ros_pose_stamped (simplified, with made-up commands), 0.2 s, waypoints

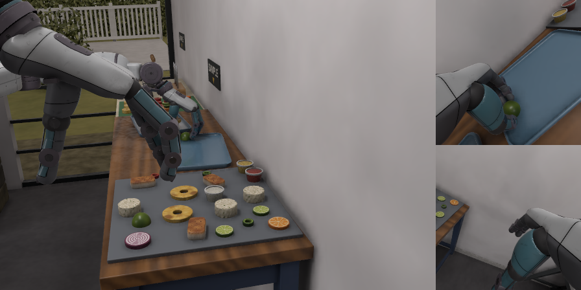R 582 -329 312, 1 0 -100, 100 0 1, 119, tips 21 -14 152, 30 130 154, 6 130 155. L 678 678 32, 0 -1 -100, -98 18 0, 32, tips 21 -29 153, 34 -82 155, 9 -81 154. Camera 679 -805 496, 7 94 -33, 100 -9 -3
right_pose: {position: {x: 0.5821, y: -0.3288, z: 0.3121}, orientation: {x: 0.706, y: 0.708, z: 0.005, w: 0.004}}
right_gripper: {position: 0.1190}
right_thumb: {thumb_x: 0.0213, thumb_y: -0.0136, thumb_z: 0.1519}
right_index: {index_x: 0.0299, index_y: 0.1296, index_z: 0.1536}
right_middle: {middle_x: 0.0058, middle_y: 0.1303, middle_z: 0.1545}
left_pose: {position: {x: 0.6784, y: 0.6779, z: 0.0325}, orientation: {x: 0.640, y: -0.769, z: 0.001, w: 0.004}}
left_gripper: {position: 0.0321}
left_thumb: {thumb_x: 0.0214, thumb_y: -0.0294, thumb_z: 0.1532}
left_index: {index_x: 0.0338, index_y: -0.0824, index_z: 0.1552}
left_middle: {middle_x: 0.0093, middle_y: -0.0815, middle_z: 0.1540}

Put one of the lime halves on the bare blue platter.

right_pose: {position: {x: 0.5821, y: -0.3290, z: 0.3123}, orientation: {x: 0.706, y: 0.708, z: 0.005, w: 0.004}}
right_thumb: {thumb_x: 0.0212, thumb_y: -0.0135, thumb_z: 0.1519}
right_index: {index_x: 0.0300, index_y: 0.1295, index_z: 0.1536}
left_pose: {position: {x: 0.6784, y: 0.6779, z: 0.0285}, orientation: {x: 0.640, y: -0.768, z: 0.002, w: 0.005}}
left_gripper: {position: 0.0177}
left_thumb: {thumb_x: 0.0212, thumb_y: -0.0337, thumb_z: 0.1526}
left_index: {index_x: 0.0338, index_y: -0.0801, index_z: 0.1541}
left_middle: {middle_x: 0.0092, middle_y: -0.0798, middle_z: 0.1534}
